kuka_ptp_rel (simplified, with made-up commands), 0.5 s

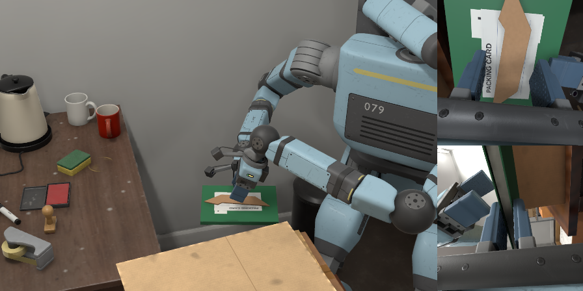R joints -47 34 13 136 -50 9 -8, 356 -353 111, 91 41 0, 0 0 -100, 12. L joints 71 -19 -84 80 -121 80 31, 420 -325 158, 16 -34 -93, -91 -41 0, 56. Torso joints 271. Camera 1671 349 1226, -72 -42 -55, -50 86 -1

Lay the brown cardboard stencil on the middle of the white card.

R: PTP_REL {A1 -0.01, A2 -1.38, A3 0.33, A4 -0.32, A5 -0.13, A6 -0.60, A7 -0.38}
R: GRIP(0.1)
L: PTP_REL {A1 1.68, A2 5.53, A3 3.54, A4 13.56, A5 1.65, A6 6.92, A7 5.63}
